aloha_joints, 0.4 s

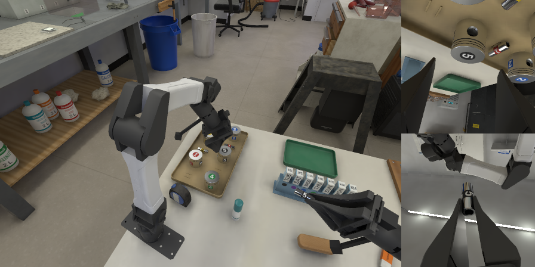R joints 23 -25 164 -68 31 12, 253 -54 210, 12 98 18, -99 13 -9, 14. L joints -3 6 105 53 62 -58, 405 268 97, 27 -46 -85, 86 51 -1, 75. Camera -89 42 651, 63 37 -68, 51 -86 0
[-0.046, 0.108, 1.831, 0.921, 1.076, -1.010, 1.00, 0.405, -0.444, 2.866, -1.193, 0.550, 0.205, 0.19]

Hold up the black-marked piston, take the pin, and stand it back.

[-0.019, 0.139, 1.879, 0.830, 1.093, -0.979, 1.00, 0.405, -0.444, 2.866, -1.193, 0.550, 0.205, 0.05]
